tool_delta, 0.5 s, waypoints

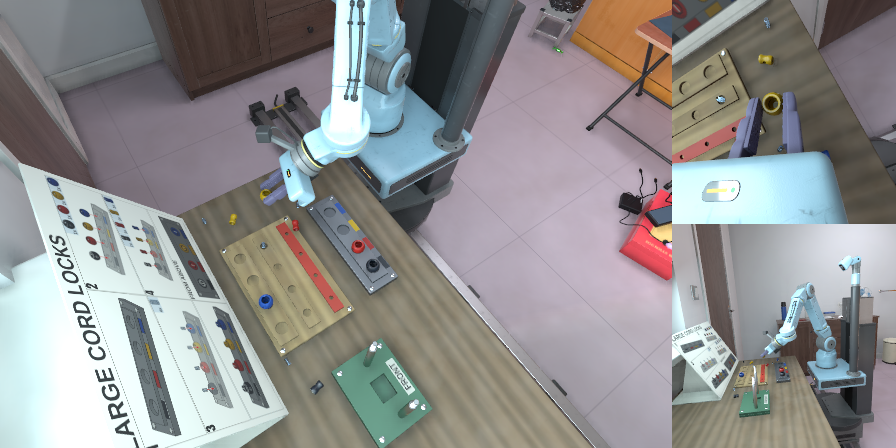R -110 640 484, -75 63 -21, -26 1 97, 24. Base. Camera 695, 3 85 53, 100 -4 0

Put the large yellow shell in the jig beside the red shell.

R461433421549499461490
